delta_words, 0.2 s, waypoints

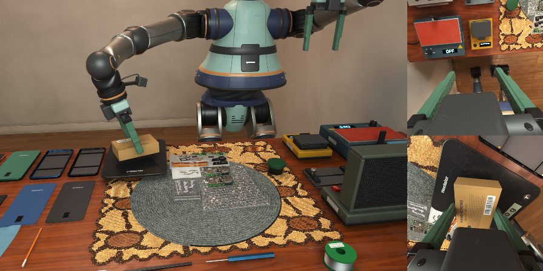R -188 370 782, 25 96 12, -48 1 88, 71. L 343 129 945, 0 100 0, -99 0 -14, 80. Camera 1186, 0 40 92, 100 -1 0

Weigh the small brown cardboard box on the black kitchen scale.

R left 3 down 18 near 1 tipaway 0 close 2 L right 0
